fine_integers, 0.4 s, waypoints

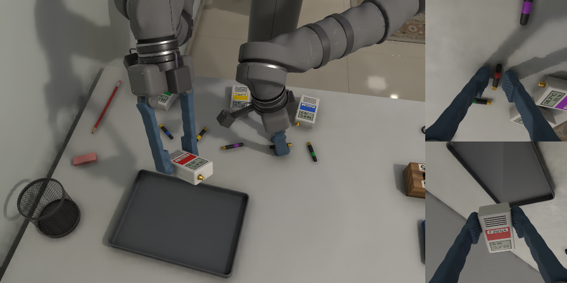R 586 -317 170, 57 5 -82, -60 71 -37, 44. L 480 -96 16, 0 26 -97, -100 0 0, 20. Camera 914 -290 680, -57 6 -82, 12 99 -1
58590,-31745,17029,-9878,23533,-2504,4363,47958,-9574,1609,-20790,20869,2704,2013

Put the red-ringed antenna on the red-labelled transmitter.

58658,-31791,16974,-9875,23538,-2495,3273,47911,-9531,673,-20854,20804,2681,674
